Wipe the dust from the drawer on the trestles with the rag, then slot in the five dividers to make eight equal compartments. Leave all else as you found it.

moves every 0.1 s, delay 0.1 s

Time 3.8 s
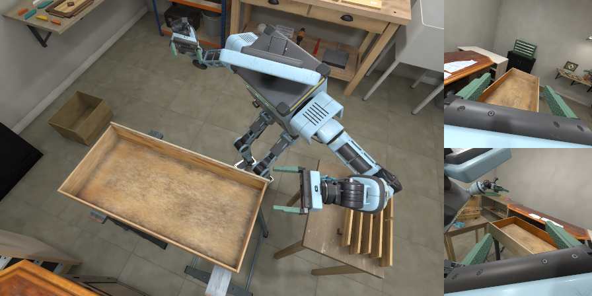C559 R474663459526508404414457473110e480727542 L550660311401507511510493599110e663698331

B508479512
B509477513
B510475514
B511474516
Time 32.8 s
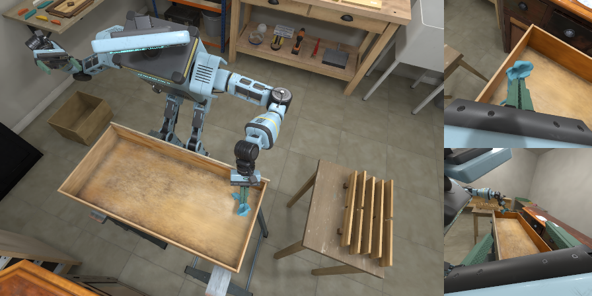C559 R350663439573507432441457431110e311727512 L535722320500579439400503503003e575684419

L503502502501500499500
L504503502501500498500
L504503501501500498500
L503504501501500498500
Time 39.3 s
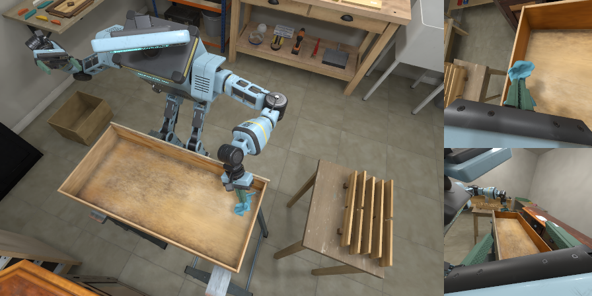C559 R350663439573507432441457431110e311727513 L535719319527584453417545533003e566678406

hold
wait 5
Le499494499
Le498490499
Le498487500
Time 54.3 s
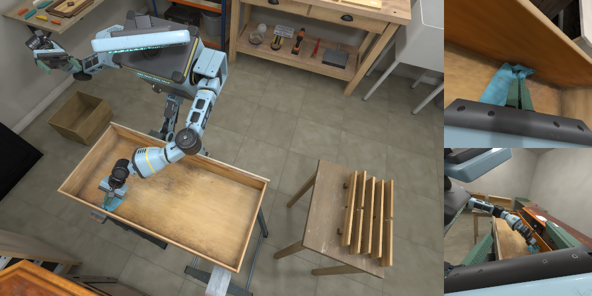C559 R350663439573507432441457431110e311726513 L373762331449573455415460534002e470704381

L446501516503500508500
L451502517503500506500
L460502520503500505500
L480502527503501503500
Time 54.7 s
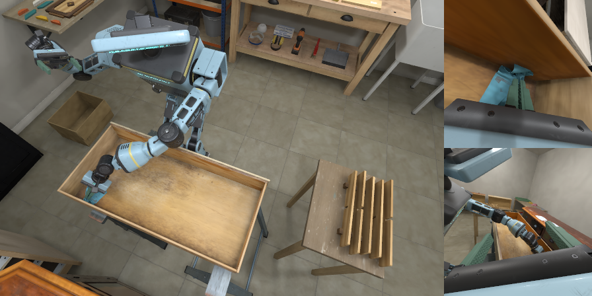C559 R350663439573507432441457431110e311726513 L351762339441569458419450532002e451707392

L502503532503502500500
L514503534504502498500
L518503541504502498500
L521504544504503497500
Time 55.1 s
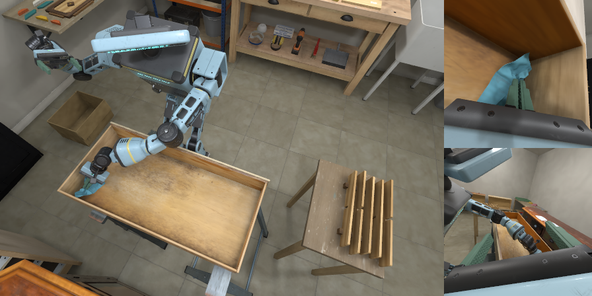C559 R350663439573507432441457431110e311727513 L351762354440570463420448531002e461708387

L534504525502502495500
L548504497499501492500
L556504481497500491500
L556504478497499490500e540489485
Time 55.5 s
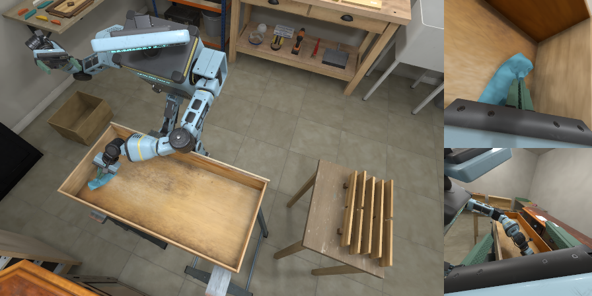C559 R350663439573507432441457431110e311727513 L367762360444575464418454533002e477707380

L556504477497499490500e539486487
L556504477496500490500e539488490
L557504477496500490500e539489493
L557503478496499490500
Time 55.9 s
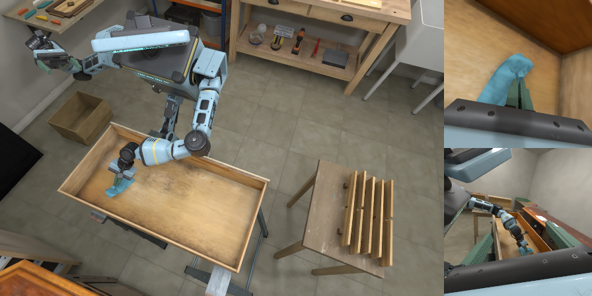C559 R350663439573507432441457432110e311726513 L390762351454579459412467536002e494702375

L557503477496499490500
L556503478496500490500
L557503478497499490500
L557503477497499490500
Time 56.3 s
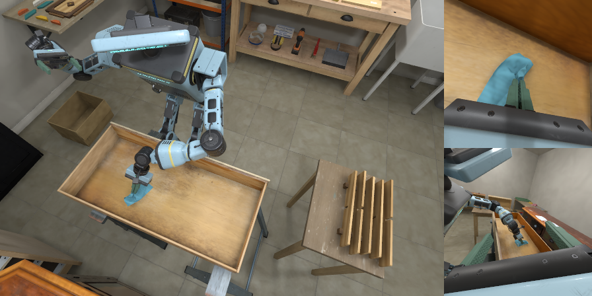C559 R350663439573507432441457431110e311727513 L414763342465582454409481537002e510699375

L556503477497500491500
L556503478497500491500e533490506
L557503480499499491500e534489508
L556503486501499492500e534491510
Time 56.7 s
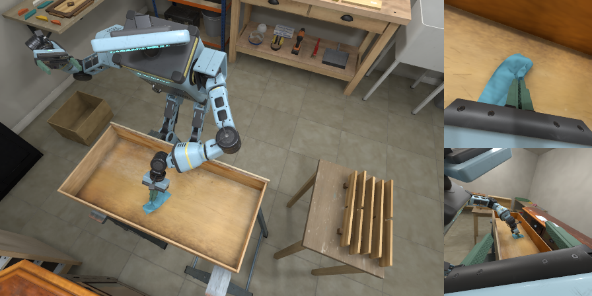C559 R350663439573507432441457431110e311727513 L437763333475583450407494537002e525695378

L549503508504500493500e534492512
L539504532509500494500e530492512
L522504545511500495500e520496509
L504504548512500497500e506498503
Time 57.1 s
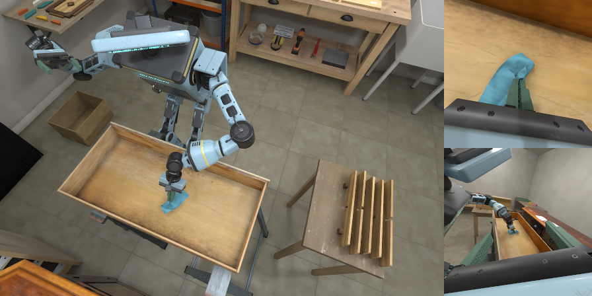C559 R350663439573507432441457431110e311726513 L455763339482589457407499537002e537692382

L480504539510500500500e488501494
L459503528507500503500e471505487
L448503523506500505500e464508486
L446503521506500506500e460507487
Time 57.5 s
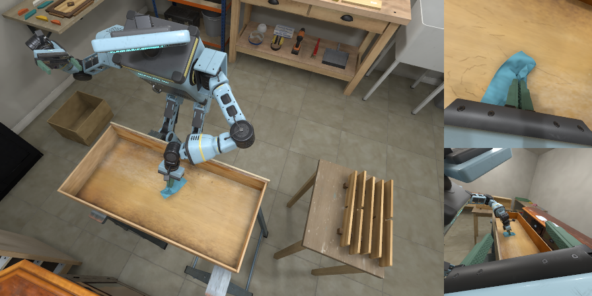C559 R350663439573507432441457431110e311726513 L444763355480593468407492537002e528693378

L447502521505501507500
L446502521505501508500
L445502521506501508500
L447502520505501508500e462511497
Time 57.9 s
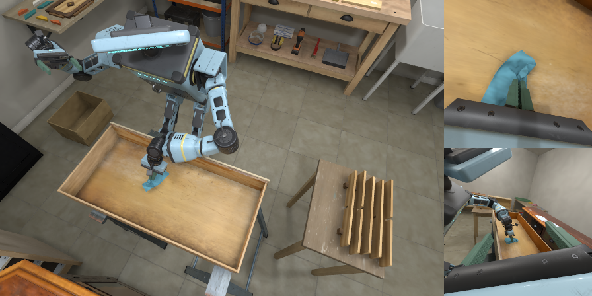C559 R350663439573507432441457431110e311726513 L421763364470592475409480536002e511698375

L467502513503500505500e475504498
L488502505e491503500
Le499502500
hold
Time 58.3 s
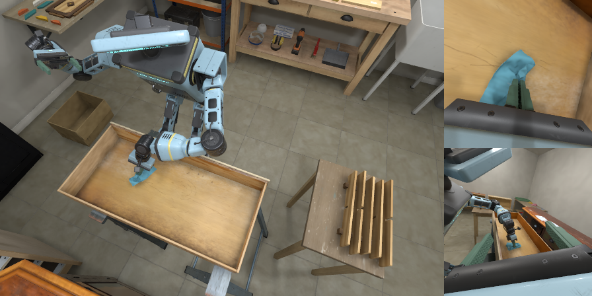C559 R350663439573507432441457431110e311726513 L409763369465591479410473535002e505699374

hold
hold
L478503508502501503500
L455503517504501507500
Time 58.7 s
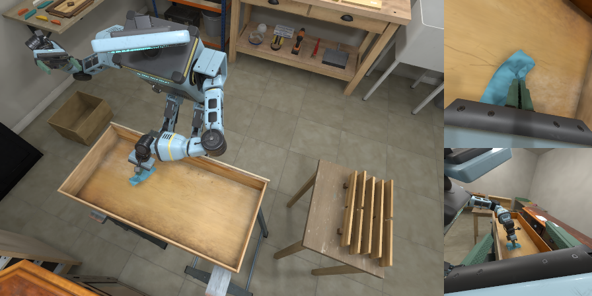C559 R350663439573507432441457431110e311726513 L408763369464591479411472535002e502700374

L445502521505501508500e460512504
L445503521506500508500e459510506
L445503521506500508500
L447502521505501508500
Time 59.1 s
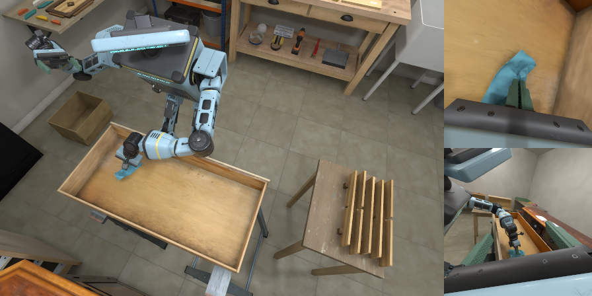C559 R350663439573507432441457431110e311726513 L385763378453587487415459533002e485704377

L451502522506502507500
L459503524507503505500
L481503527510505501500
L501504531514508496500e496502502
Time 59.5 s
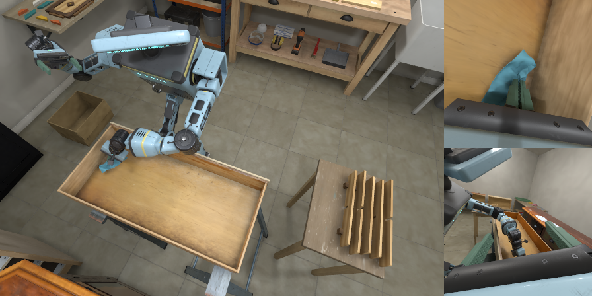C559 R350663439573507432441457431110e311726513 L366762388445584497420449532002e472709382

L512504532515510494500
L514504533515510494500
L516504532515510494500
L519504526513509493500
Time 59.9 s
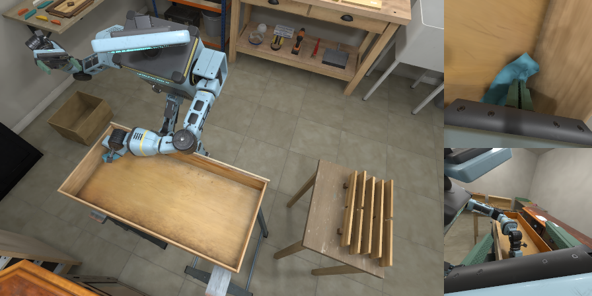C559 R350663439573507432441457431110e311726513 L370763402453585523421448531002e473711382

L532504505505504493500
L546505485497500494500
L554505474493498494500
L555505473493498493500
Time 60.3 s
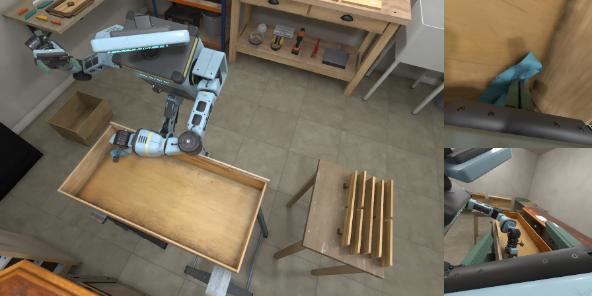C559 R350663439573507432441457432110e311727513 L385763402461588528418453533002e486709378

L555505474493498492500e541486492
L555505475494499491500e539485494
L556505475494499490500e539487497
L556505476495499490500e537489500
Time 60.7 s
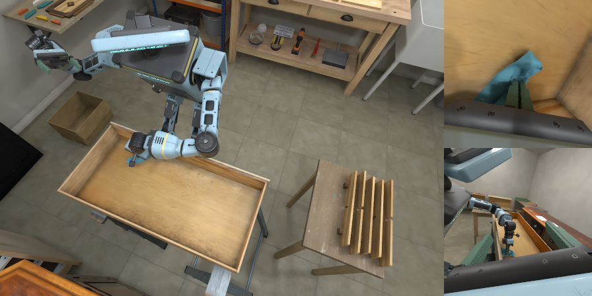C559 R350663439573507432441457431110e311727513 L408763392470593518413465535002e504703375

L557505476495499490500e537489502
L557505477495500489500e536488503
L557505477495500489500e535488505
L557505477495500490500e535489507
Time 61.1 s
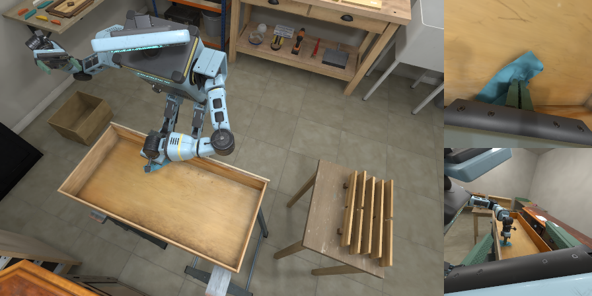C559 R350663439573507432441457431110e311727513 L431764382483598510409480536002e520698377

L557504477495500490500
L557504478496500489500
L558504478496499489500
L558504478496499489500
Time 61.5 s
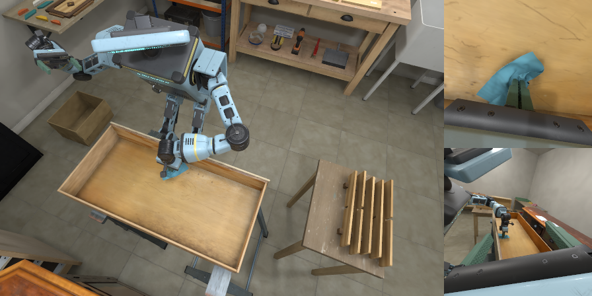C559 R350663439573507432441457432110e311727513 L455764372496600503407495537003e534694381

L557503478497500489500e527491513
L558503478497500488500e524491513
L559503479497500488500e523493514
L558503480497499489500
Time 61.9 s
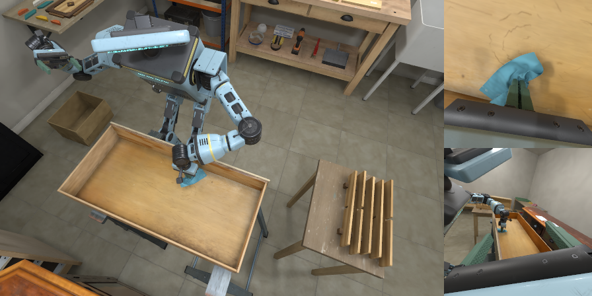C559 R350663439573507432441457432110e311726513 L478764363511599498407511536003e546690387

L558503479498499489500
L559502479498500488500
L559502480498500488500
L558502480498499489500
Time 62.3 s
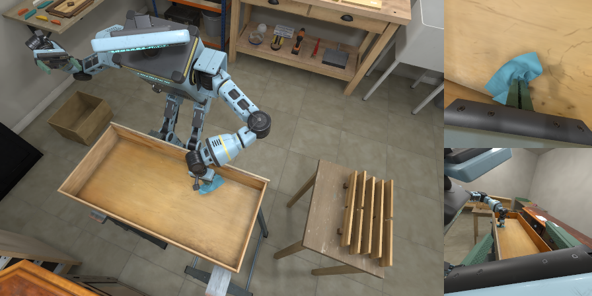C559 R350663439573507432441457431110e311727513 L502763354526596494410526535002e554689394

L558502481499499489500e512496511
L559502481499499489500
L558502482500498490500
L555501485501498490500
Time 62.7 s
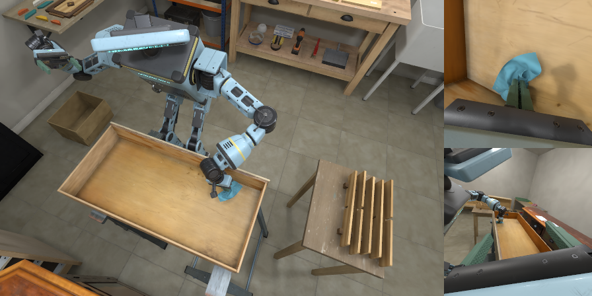C559 R350663439573507432441457432110e312727513 L526763345540591493415540533002e560688398

L536502491
hold
L504502500
hold
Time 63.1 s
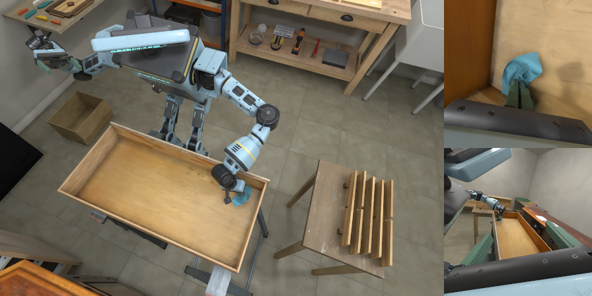C559 R350663439573507432441457431110e312727513 L537763342546589494417545533002e561688400

hold
L526502494502498495500
L545502486502498493500
L532503473497501496500
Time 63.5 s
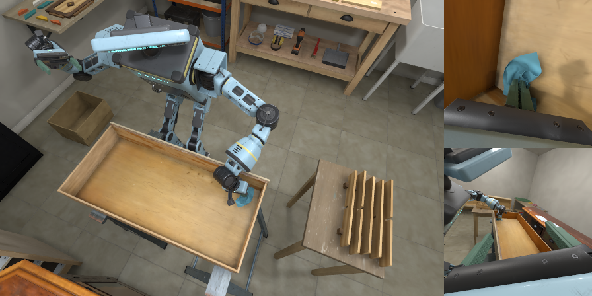C559 R349663439573507432441457432110e312726513 L547762339551586496419549532002e561688400

L510504468492504500500
L500504493497502501500
L497504522503499501500
L480504523500502505500e508496508
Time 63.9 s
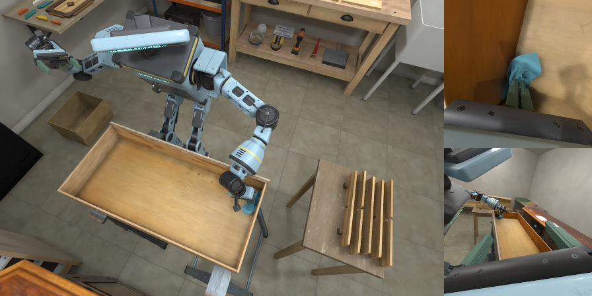C559 R349663438573507432441457431110e312726513 L548763336550586491419550531002e562689401

L464502510495505510500
L469483502495504508500
L484461500
L491449500
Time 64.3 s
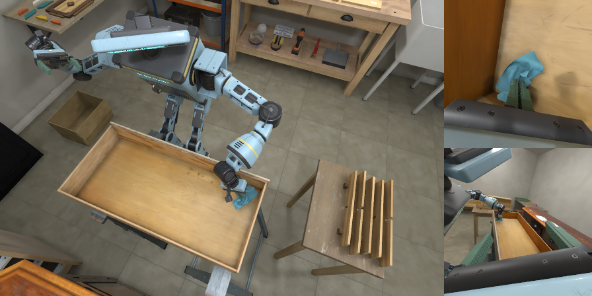C559 R350663438573507432441457431110e311726513 L537755338541590484417544533002e564686403

L494449500
L499449500500499501500
L505451501498498501500
L521463504494495502500
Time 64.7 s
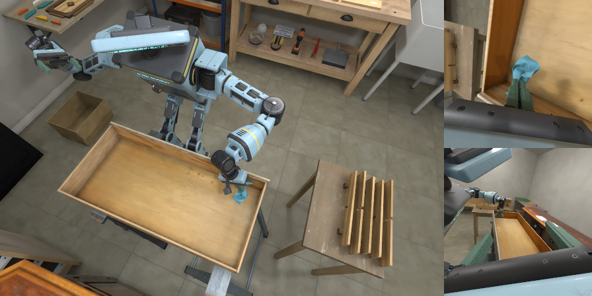C559 R350663438573507432441457431110e311726513 L536732338540590483416544531002e566682405

L536476506491492503500
L546490507490491504500
L550500507489491504500
L550504507489490504500
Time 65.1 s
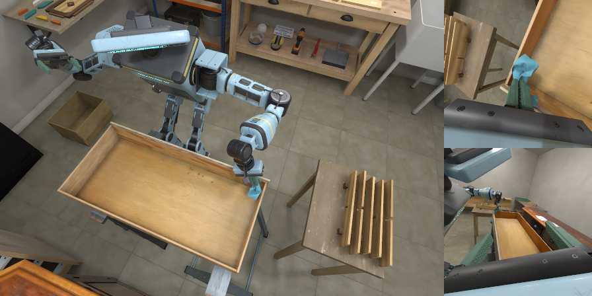C559 R350663439573507432441457431110e311727513 L555726341538589475410542513002e575683420

L550504507489490504500e515508537
Re499500500 L550504507489491504500e512510536
L551503507489491504500e509509535
L550502507489491504500e507508531
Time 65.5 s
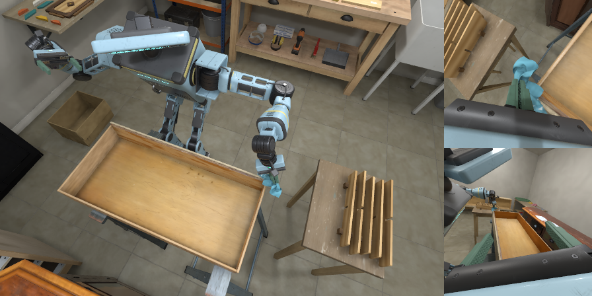C559 R350663439573507432441457432110e311726513 L577727344536586465407536493002e581687436

L550502507490491504500
L551501508489491504500
L551501508489491504500
L551501508490491504500e501509519
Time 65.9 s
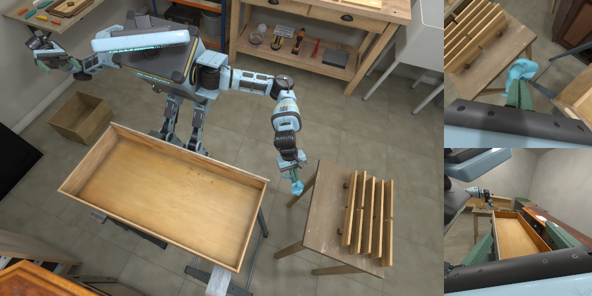C559 R350663439573507432441457431110e311727513 L599728347536583457407528475002e583690448

L550500508490491504500
L550500508489491504500
L551499509489491504500
L551498509490491503500e499509505
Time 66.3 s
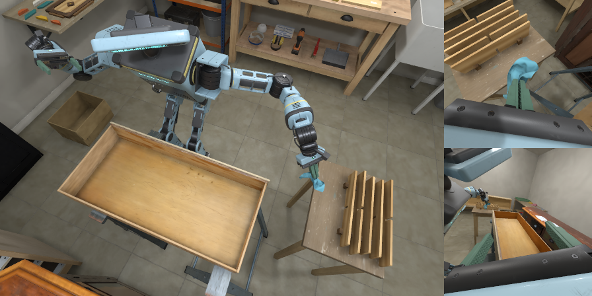C559 R350663439573507432441457431110e312727513 L622728350537578449410516459002e583693453

L550499508490491503500
L548505508490492504500
L546513508491492503500
L536527507493493502500e498509494
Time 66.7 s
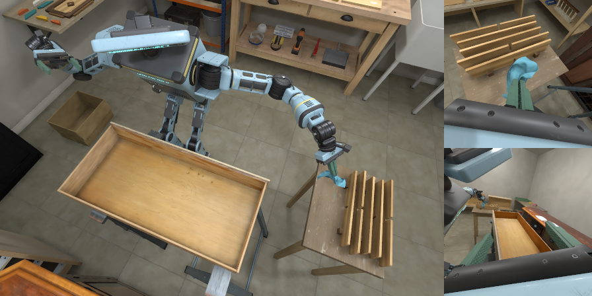C559 R350663439573507432441457431110e311726513 L644730354540572443416505446002e582695452

L525539504495496502500e497512492
L514548502497498501500e497513492
L505550500e498508491
L500551499e498503488
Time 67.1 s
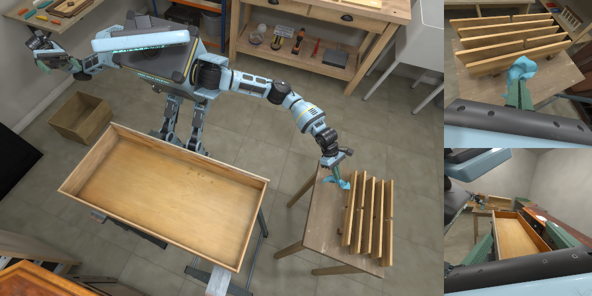C559 R350663439573507432441457431110e311727513 L651750355542570441418500442002e581700448

L498549499e498503484
L499537501e498505487
L500521501
L499511501
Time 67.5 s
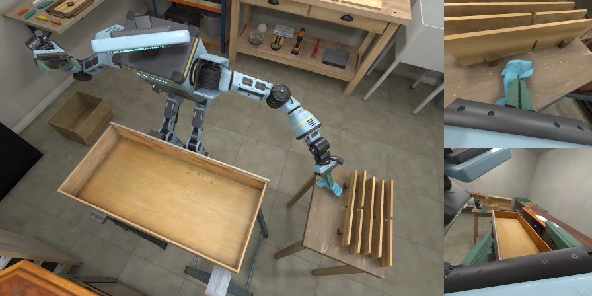C559 R350663438573507432441457431110e311727513 L651766356542569441418501442002e580702443

L499505499
hold
L500500500
hold
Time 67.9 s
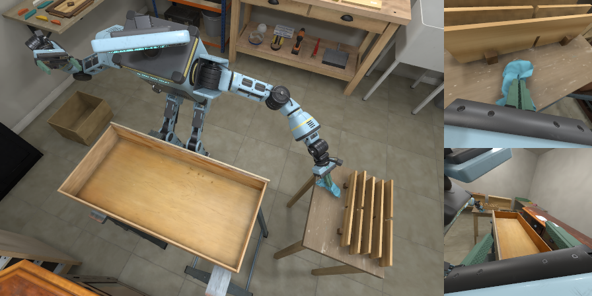C559 R350663439573507432441457431110e311726513 L651767355542569441418501442002e580703442

hold
hold
L500479501
L501458501e505482516
L500447500e505484515
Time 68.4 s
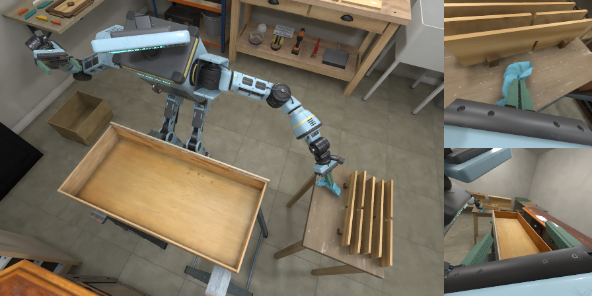C559 R350663438573507432441457431110e311726513 L651758355542570442418501443002e581698446

L501445500e503486514
L500446500e503487510
L499446500e503487506
L496445498500501499500e502488504
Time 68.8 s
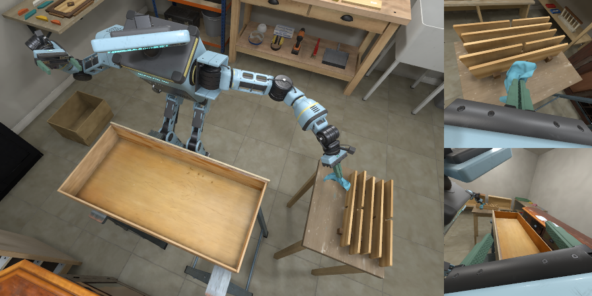C559 R350663439573507432441457431110e311726513 L651734355541570442418501442002e583692450

L490447495501502499500e501488502
L480454491502504498500e501490501
L470462487503506496500e501493500
L461476483504508495500
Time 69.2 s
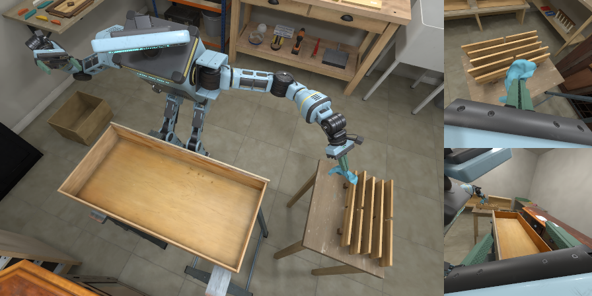C559 R350663439573507432441457431110e311726513 L642714352540570441415505448002e583688451

L453490480505510495500
L450499479506510495500
L449502478506510495500
L450502479506511495500e499499490
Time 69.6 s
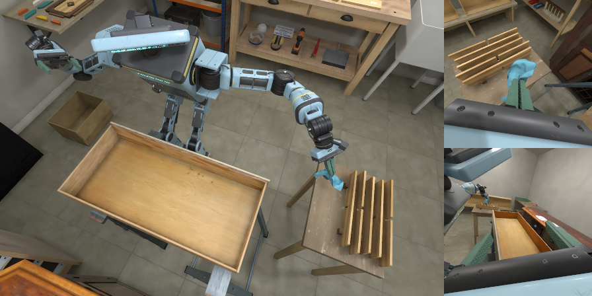C559 R350663439573507432441457431110e311727513 L621712343537572442409516462002e583685450

L449502479506511494500e499501485
L450502479506510494500
L449502479506511495500
L449502480506511495500
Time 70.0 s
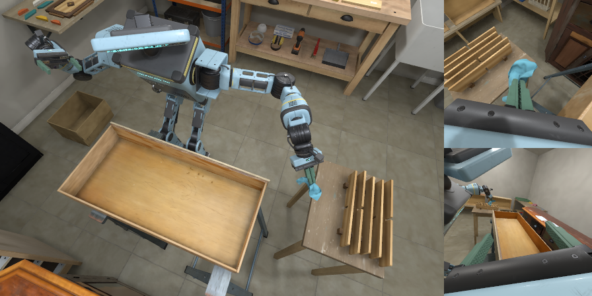C559 R350663438573507432441457431110e312727513 L598713334534574442406527479002e582684442

L449501480506511495500
L449502480506511495500
L450502480506510494500
L449502480506510494500
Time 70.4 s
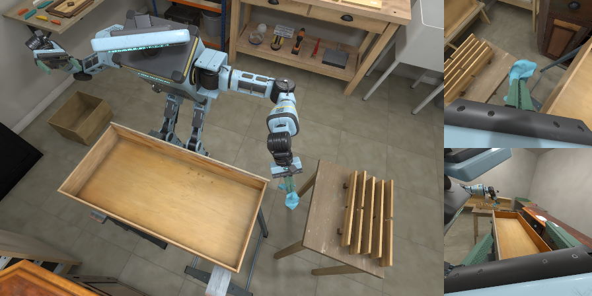C559 R350663439573507432441457431110e312726513 L576713325532577444407536497002e579683430

L449502481506511495500
L450502481506511495500
L450503481506511494500
L450506481506511494500
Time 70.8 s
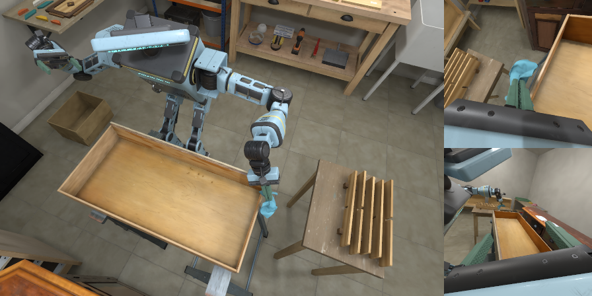C559 R350663439573507432441457431110e312726513 L553715317529579446411544516002e572682415

L451510481506511494500
L462524483505508496500
L474539487503506497500
L488548492502504498500e493507491
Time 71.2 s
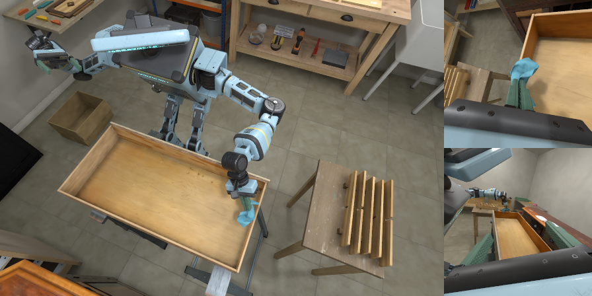C559 R350663438573507432441457431110e312726513 L536725310528581448418548531002e564685403

L499553495e496506495
L504553496e497510497
L505553498
L505547498
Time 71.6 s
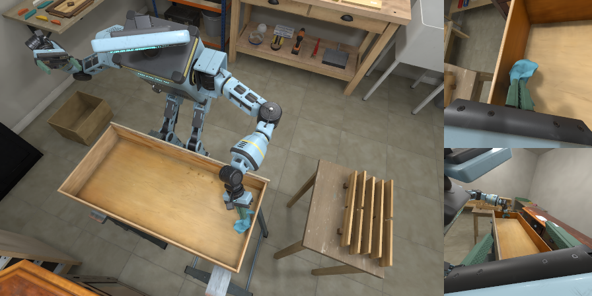C559 R350663439573507432441457431110e311726513 L536749309528581449419548532002e562689401

L506538498
L508528504501500499500
L511519512502498498500
L514511523504497497500
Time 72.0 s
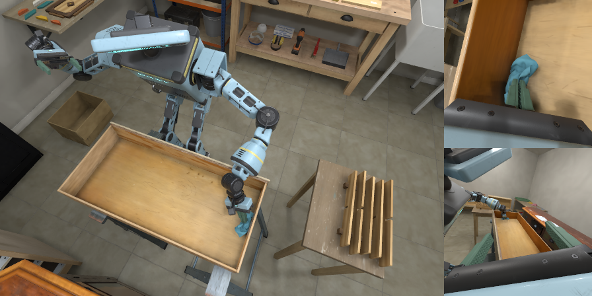C559 R350663438573507432441457431110e311727513 L540762311530582451419549532002e562692401

L515504532506496497500
L508503523505497498500
L496502502
L485502483499501501500
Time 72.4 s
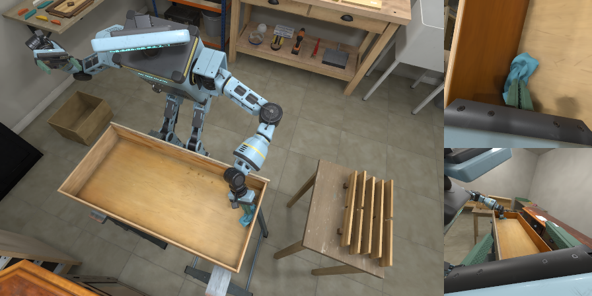C559 R350663439573507432441457432110e311727513 L543762318534583456419550532002e564692404

L478501472497503503500
L484501489499502502500
L494502516503499501500
L503502532505498500500
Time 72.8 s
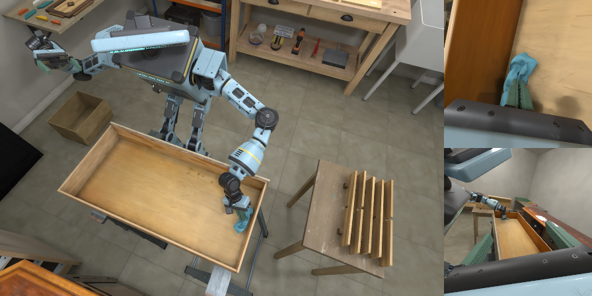C559 R350663438573507432441457431110e311727513 L537762315531584455418548532002e562693401

L508502532505498499500
L512502508501499499500
L513501481497501499500e497498496
L497501481497502501500
